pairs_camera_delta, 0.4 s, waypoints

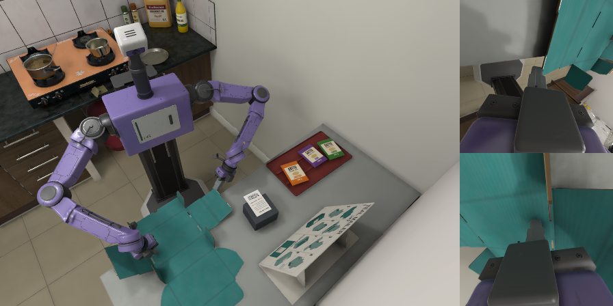R -317 414 1205, 22 47 85, -76 63 -16, 0. L -66 171 1384, -45 79 43, -66 3 -75, 0. Base. Camera 1215, -1 -62 -78

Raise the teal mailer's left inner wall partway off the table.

R: position x=+1 y=+12 z=+13 rotation rx=+0.2 ry=-0.2 rz=+0.0 | L: position x=-30 y=-10 z=-94 rotation rx=+0.6 ry=-0.1 rz=-0.8 grip=+1 | base forward=+0 left=+0 turn_left=+0.0
